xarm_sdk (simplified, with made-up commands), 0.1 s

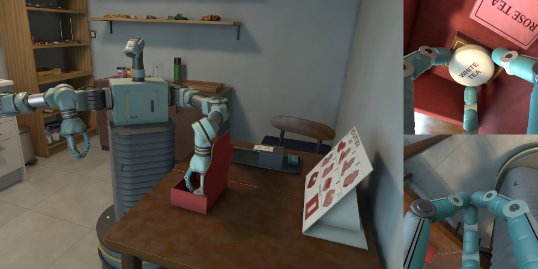R 363 -299 122, 22 13 -97, -93 34 -17, 3, tips 0 -9 146, 8 4 147, -8 5 146. L 642 114 43, 2 -2 -100, -26 96 -3, 56, tips 0 36 146, 30 -17 146, -33 -19 146. Base. Camera 1543 -247 620, -87 35 -34, 36 93 4
right.set_servo_cartesian([363.0, -298.7, 121.9, -170.1, 11.4, -108.1])
right.set_gripper_position(18)
right.move_thumb(0.0, -9.3, 146.4)
right.move_index(8.4, 4.4, 146.6)
right.move_middle(-8.3, 5.0, 146.4)
left.set_servo_cartesian([642.1, 114.3, 43.2, -178.3, 1.0, -164.8])
left.set_gripper_position(334)
left.move_thumb(0.0, 35.8, 146.3)
left.move_index(30.0, -16.8, 146.5)
left.move_middle(-32.7, -18.6, 146.5)
base.move(0.0, 0.0, 0.0)

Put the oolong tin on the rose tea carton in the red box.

right.set_servo_cartesian([363.0, -298.8, 121.9, -170.1, 11.3, -108.0])
right.set_gripper_position(19)
right.move_index(8.4, 4.5, 146.2)
right.move_middle(-8.6, 5.2, 146.6)
left.set_servo_cartesian([641.8, 114.4, 49.4, -178.4, 0.9, -164.8])
left.set_gripper_position(343)
left.move_thumb(0.0, 36.3, 146.2)
left.move_index(30.9, -17.7, 146.4)
left.move_middle(-32.3, -18.2, 146.4)
